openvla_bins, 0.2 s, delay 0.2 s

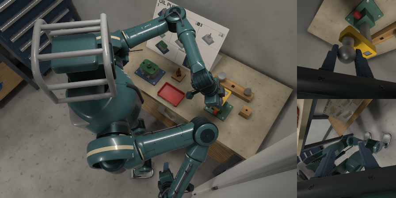R 92 326 1007, 7 -28 96, 38 89 23, 50. L 305 12 943, 53 39 75, 14 -92 38, 35. Base. Camera 1100, -9 -42 -90

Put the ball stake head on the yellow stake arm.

128 128 128 128 128 128 117 128 128 128 128 128 128 143 128 128 128
